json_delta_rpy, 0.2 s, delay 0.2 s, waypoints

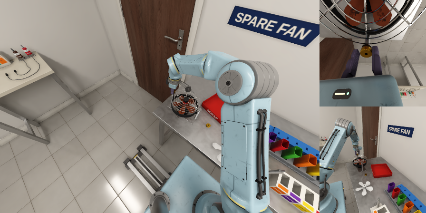R 393 489 131, 0 0 -100, -96 -27 0, 32. Camera -7 233 661, 42 38 -83, 67 -74 0

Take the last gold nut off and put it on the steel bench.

{"arm": {"position": {"x": 2.1, "y": 13.7, "z": 0.7}, "rotation": {"roll": -0.3, "pitch": 0.3, "yaw": -52.7}}}
